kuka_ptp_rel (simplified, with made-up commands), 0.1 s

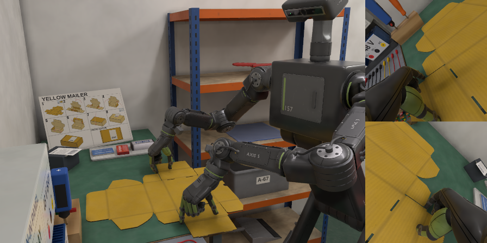R joints 1 46 4 110 37 -85 26, 409 -409 20, -19 5 -98, 95 -25 -20, 26, tips 15 17 125, 15 74 125, 6 44 74, -10 40 66, -21 39 60. L joints 67 15 -89 92 39 -73 69, 483 -37 18, -11 3 -99, -96 26 11, 65, tips 15 8 124, 15 -101 125, 6 -43 74, -10 -40 66, -21 -39 60. Torso joints 456. Base. Camera 964 691 556, -49 -83 -27, -86 52 -3

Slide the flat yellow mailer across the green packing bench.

R: PTP_REL {A1 1.19, A2 0.90, A3 0.60, A4 1.15, A5 1.30, A6 -2.23, A7 0.45}
R: GRIP(26.1)
L: PTP_REL {A1 0.64, A2 -0.47, A3 0.71, A4 1.29, A5 0.35, A6 -1.56, A7 0.66}
L: GRIP(61.3)
